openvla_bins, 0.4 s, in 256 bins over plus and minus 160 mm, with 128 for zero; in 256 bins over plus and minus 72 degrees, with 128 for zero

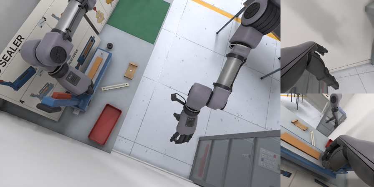R -223 -25 693, -19 28 94, 90 44 5, 18, tips 14 30 124, 22 63 125, 5 61 125, -12 42 56, -28 39 51. L 157 154 807, -17 28 95, 10 -95 30, 96, tips 15 12 123, 26 -105 124, 5 -106 125, -16 -106 122, -40 -102 103. Base. Camera 774, 18 -27 -95

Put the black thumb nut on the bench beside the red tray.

130 127 124 132 122 107 8 128 128 128 128 128 128 128 128 128 128 128 128 128 128 128 128 128 128 128 128 128 255 128 128 128 128 128 128 128 128 128 128 128 128 128 128 128 128 128 128
